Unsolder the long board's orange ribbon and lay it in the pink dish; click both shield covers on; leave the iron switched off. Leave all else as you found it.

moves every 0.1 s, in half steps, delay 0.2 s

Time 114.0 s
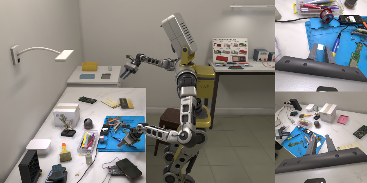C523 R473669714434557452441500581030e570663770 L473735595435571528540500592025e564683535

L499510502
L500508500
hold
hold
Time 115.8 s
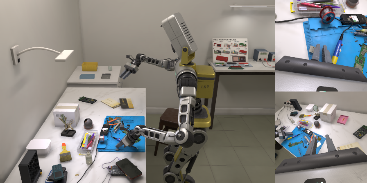C523 R473669714434557452441500581030e570663770 L471739596435570529541500591010e562684537

L502502501500500500497
hold
L501502498
hold
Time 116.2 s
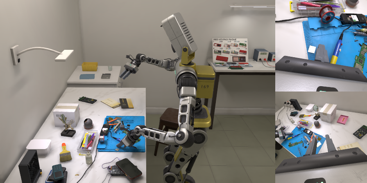C523 R473669714434557452441500581030e570663770 L471739597435570529541500591000e562684537

hold
L501498498
L501486498
L500472500
L497466501
L500468500
L500480500
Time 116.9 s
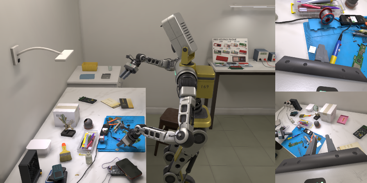C523 R473669714434557452441500581030e570663770 L471735596435570529540500591000e561682535

hold
hold
hold
L501500496500500500533
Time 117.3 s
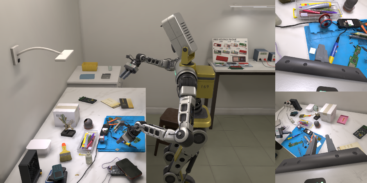C523 R473669714434557452441500581030e570663770 L471732596435570529540500591000e561681534

L502500490500502500500
L503500482500504500500
L504502478501506498500
L505502476501506498500
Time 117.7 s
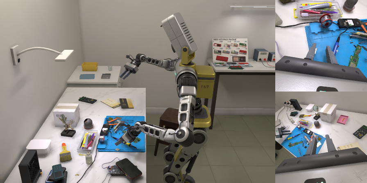C523 R473669714434557452441500581030e570663770 L471731594435570529542501591033e561679532

L503502475500506500500
L503502480
L501500485500502500500
L500500494
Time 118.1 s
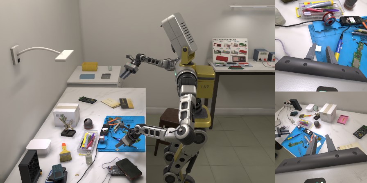C523 R473669714434557452441500581030e570663770 L472732589437570532545500589033e561673528

hold
L500500500
hold
L500500500500500500497
L497506501
L494512504500502500497
